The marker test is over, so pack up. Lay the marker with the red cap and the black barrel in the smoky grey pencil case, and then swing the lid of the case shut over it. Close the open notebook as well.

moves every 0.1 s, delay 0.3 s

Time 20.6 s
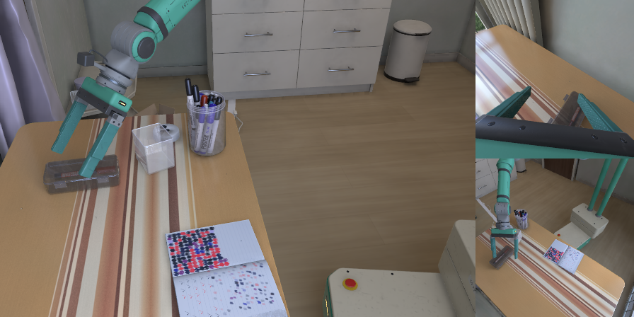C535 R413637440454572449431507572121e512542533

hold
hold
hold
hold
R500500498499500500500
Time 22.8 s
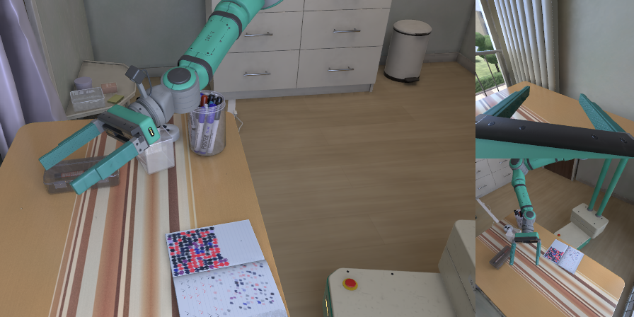C535 R424618403429524434436519575128e518569531

R524530508510506491500e500507496
R522525507509504492500e500505497
R517519506507503493500e499504497
R512513503505502495500e499502498
R506506501
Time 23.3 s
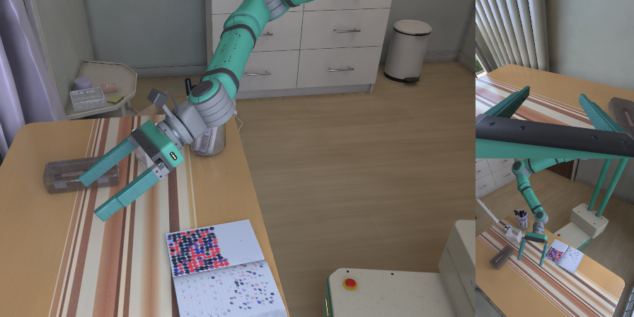C535 R434634408423545454455514588128e519575528

hold
R500500500
hold
hold
hold
R499498497
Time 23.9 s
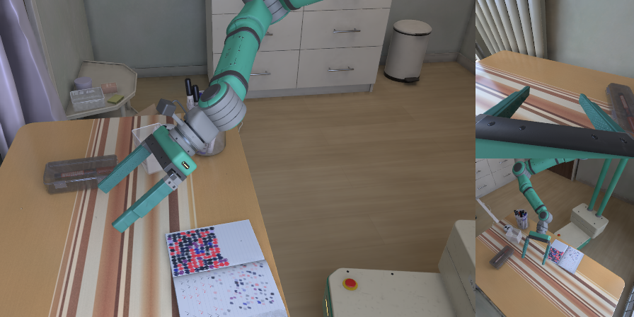C535 R440640409426553460458510590128e519576528

R498495492500500501500e498506494
R496492486500501502500e498513489
R495489481500501502500e497517485
R495487478500502502500e497520481
R496485476500503503500e498525477
R496484475500503502500e500528473
R497484474501504501500e501531470
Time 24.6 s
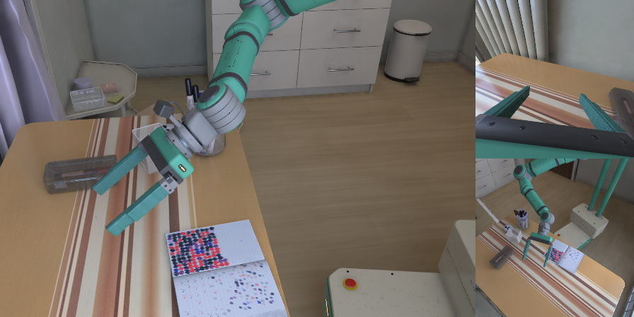C535 R438637404424552460459509591128e518580523

R499487476501504500500e503532467
R502490478501505499500e506533465
R505493481502505497500e509534463
R508498483503505495500e512534462
R511503487503505494500e515533462
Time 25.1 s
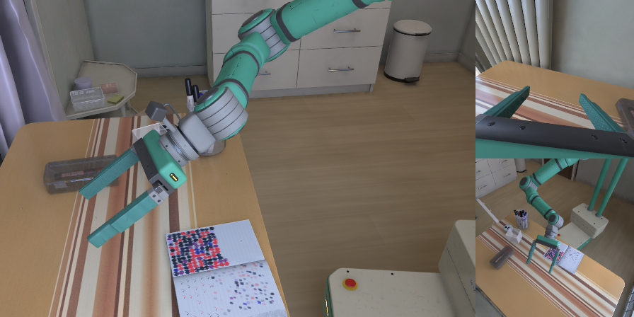C535 R437629390421551466464508593128e517595508

R515508491504504492500e518531463
R518513494505503491500e520529465
R521517496505503490500e522527467
R524519498505502489500e523524469
R525521500505501488500e523521472
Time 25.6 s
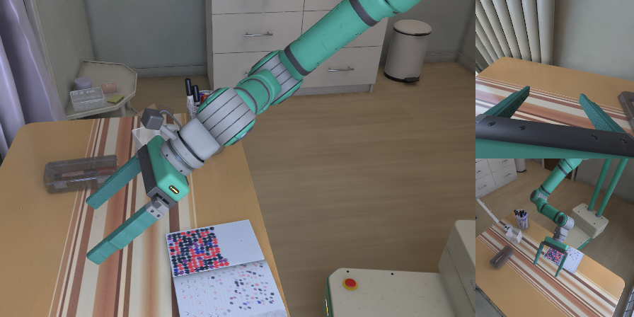C535 R442629382425561475473506596128e524613488

R525522502505501488500e522518475
R525521502504501489500e521515479
R524518503504500490500e519512483
R521516503504499492500e515509487
R516512502503500494500e512507490
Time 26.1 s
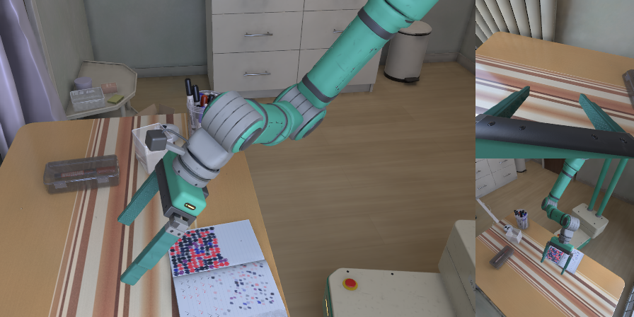C535 R455640381439578484477502597128e536625472

R511509501502500495500e508504493
R506504501
hold
R500500500
hold
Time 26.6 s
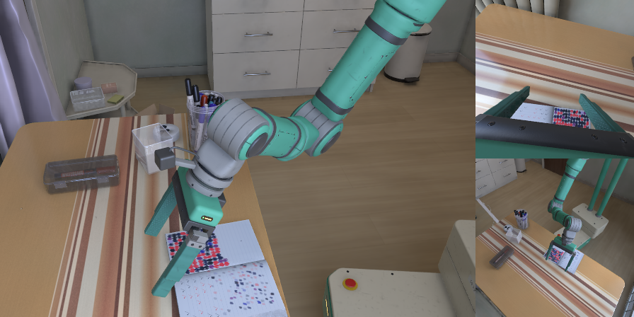C535 R464647382450586488476500597128e544630465

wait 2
Re510505491
Re517508484
Re518508483
Re516507484
Re515506485
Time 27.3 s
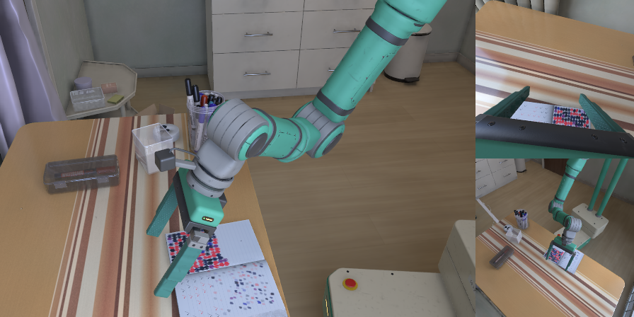C535 R465648383451587488476500597128e546631464

Re514505486
Re511504489
hold
hold
hold
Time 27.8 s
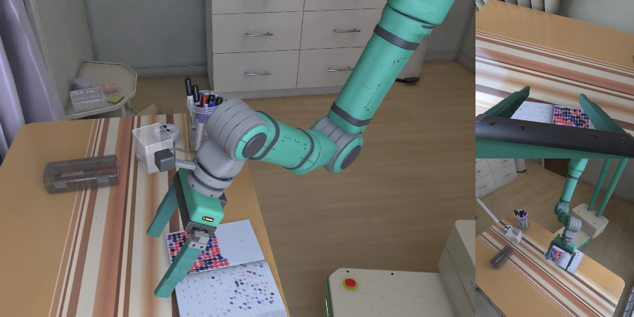C535 R465648383452587488476500597128e554634455

R500503500499500502500
R499508500499500505500
R499515500498500509500
R499519500497500511500
R501520500498500509500
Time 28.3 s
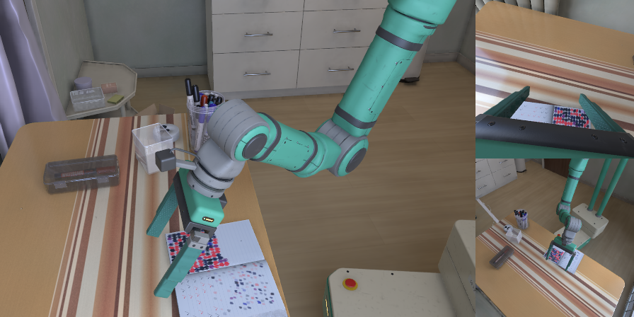C535 R465648383451586488476500597128e557635454

R503519501499500506500
R508513502499500503500
R515506504
R520502505
R523501506
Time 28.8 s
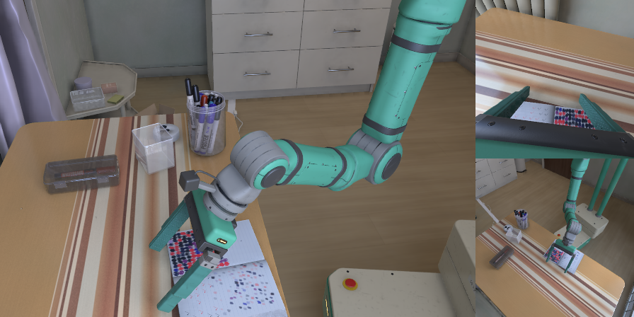C535 R465658383439577485476500597128e576640452

R520501505
R514501504
hold
R502501500
R500501500
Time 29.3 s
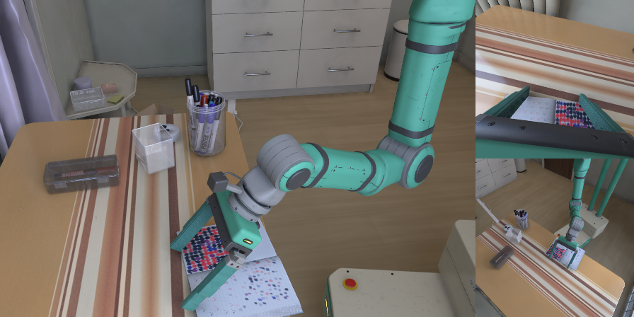C535 R475659385438577484476500597128e592640450

R500501500500500500500
hold
hold
R498496499
R498490499501500500485
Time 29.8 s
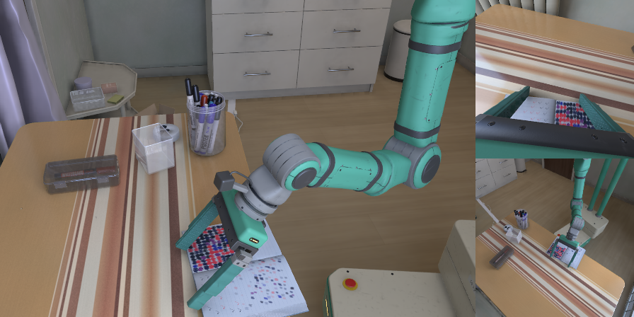C535 R477659386437576484476500597128e595640449

R505482498505499503500
R515477497510498507470
R529476497516498512500
R539477497520497515480
R544482497523495516500
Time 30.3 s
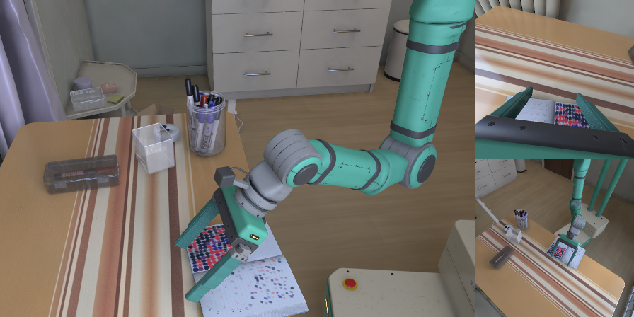C535 R477656386437576486476498597113e593640450

R545488496525493517490
R546495495527491517500
R545500496528491516490
R544503496528491516500e535490519
R544502495528490516490
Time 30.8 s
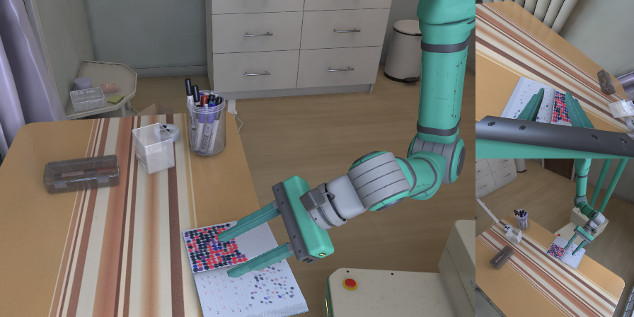C535 R495645384421561504474460588054e611638451

R545502494528490516500
R543504494527490516496
R533513495525487515500
R522522497522484514500
R511528499518483511500
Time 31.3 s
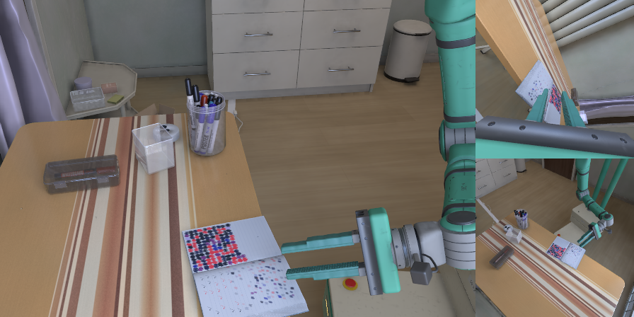C535 R523645380404526511481412545034e629634461

R502530499514483508500
R492523498509486505500
R486514497505490503500
R483506495502494501500
R482502495501496500500
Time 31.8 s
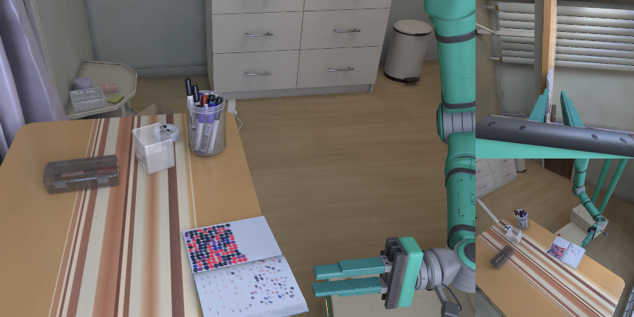C535 R533657379401502487497400505030e631631477

R484500496500497500500
R488499497500497500500
R493499498
hold
hold
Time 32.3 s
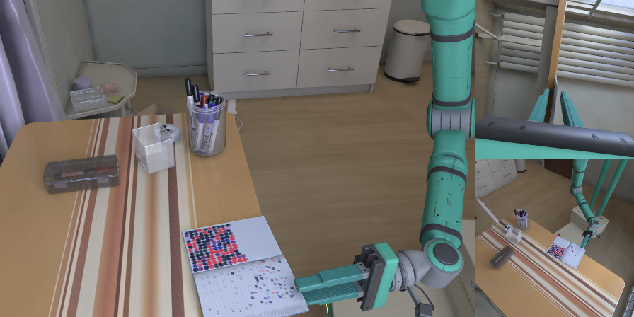C535 R525661376403500475500400500030e627632480

hold
R500500501500500500476
hold
hold
R500500500
R500498500498500499500
